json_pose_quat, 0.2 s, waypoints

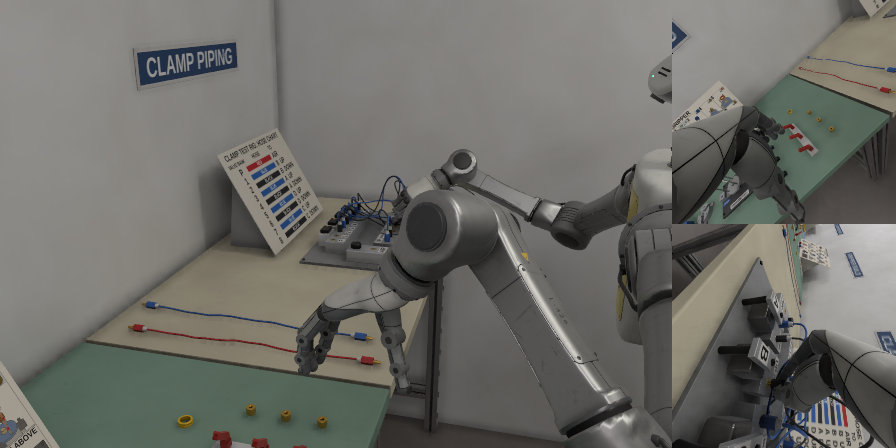R 719 -413 925, 70 -10 -71, 22 97 8, 0, tips 17 39 134, 17 61 135, 7 48 67, -11 46 60. L 402 528 1052, 0 0 -100, -100 0 0, 104, tips 9 10 133, 25 -112 135, 7 -113 135, -11 -113 131. Base. Camera 120 1146 1469, 43 -85 -32, -89 -45 -1
{"right": {"position": [0.719, -0.413, 0.925], "rotation": [0.384, 0.115, 0.916, -0.007], "gripper": 0.000, "thumb": [0.017, 0.039, 0.134], "index": [0.017, 0.061, 0.135], "middle": [0.007, 0.048, 0.067], "ring": [-0.011, 0.046, 0.060]}, "left": {"position": [0.402, 0.528, 1.052], "rotation": [0.001, 0.707, -0.707, 0.000], "gripper": 0.104, "thumb": [0.009, 0.010, 0.133], "index": [0.025, -0.112, 0.135], "middle": [0.007, -0.113, 0.135], "ring": [-0.011, -0.113, 0.131]}, "base": [0.000, 0.000, 0.000]}

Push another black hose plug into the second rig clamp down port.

{"right": {"position": [0.720, -0.412, 0.913], "rotation": [0.382, 0.114, 0.917, -0.007], "thumb": [0.021, 0.074, 0.116], "index": [0.025, 0.025, 0.115], "middle": [0.007, 0.048, 0.068]}}
